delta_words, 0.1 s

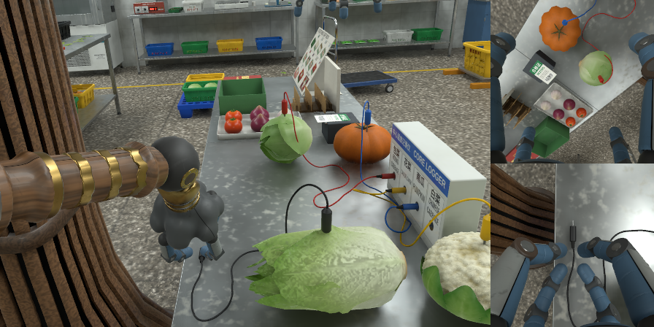R -125 495 734, -1 85 53, 72 38 -59, 28, tips 0 -24 179, 24 0 178, 0 24 178, -24 0 178. L 252 114 1285, 0 100 0, -5 0 -100, 195, tips 0 110 179, 110 0 179, 0 -110 179, -110 0 179. Camera 571, -2 41 91, 100 5 0

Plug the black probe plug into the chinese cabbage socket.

R down 14 away 27 tipaway 0 close 4t500501500i499500500m499500500r501500500 L right 0 tipaway 0
